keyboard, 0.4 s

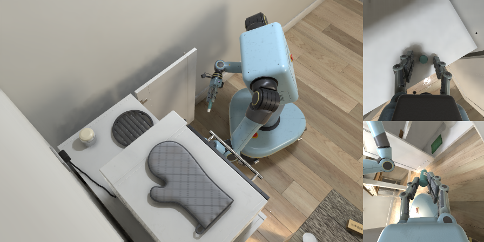R 157 1593 1054, -26 30 -92, -44 81 39, 20. L -181 1534 680, -57 82 -11, -19 0 98, 48. Camera 2005, -1 87 50, 100 1 0

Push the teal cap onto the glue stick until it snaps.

R> x20 L> x43
